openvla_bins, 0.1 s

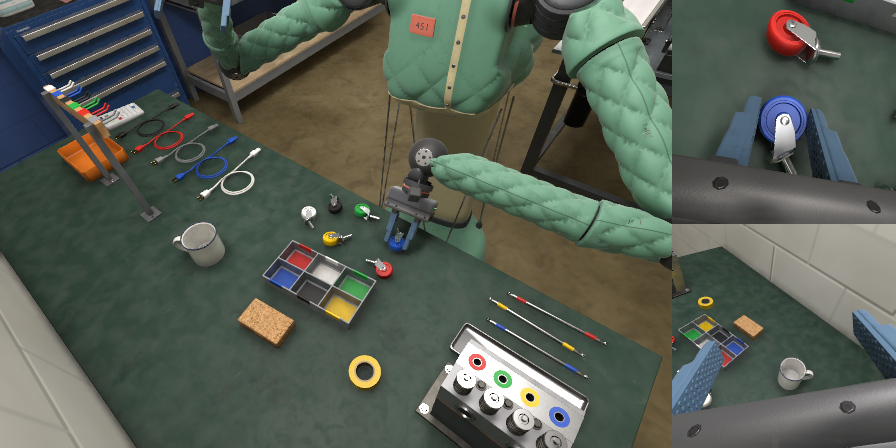R -285 -407 741, 2 94 -33, -95 -8 -30, 110. L 149 40 907, -29 91 29, -84 -38 38, 38. Camera 760, -9 -64 -76

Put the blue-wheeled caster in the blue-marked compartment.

128 128 128 128 128 128 255 127 127 127 128 126 130 67
